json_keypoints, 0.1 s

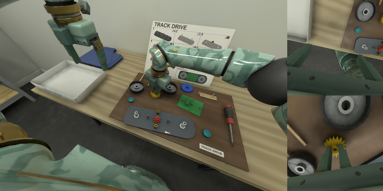R 514 90 40, 0 0 -100, -36 -93 0, 17. L 388 310 236, 0 0 -100, 0 -100 0, 110. Base. Camera 177 28 425, 59 23 -78, 36 -93 0
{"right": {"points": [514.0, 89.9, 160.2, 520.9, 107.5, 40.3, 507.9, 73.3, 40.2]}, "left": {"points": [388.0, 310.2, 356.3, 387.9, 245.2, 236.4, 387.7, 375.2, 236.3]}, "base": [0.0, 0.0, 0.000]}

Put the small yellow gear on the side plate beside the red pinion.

{"right": {"points": [496.9, 89.4, 192.1, 501.4, 99.0, 72.2, 493.2, 80.8, 72.1]}, "left": {"points": [387.5, 310.1, 356.5, 387.5, 245.1, 236.5, 387.3, 375.1, 236.5]}, "base": [-0.1, -0.1, 0.000]}
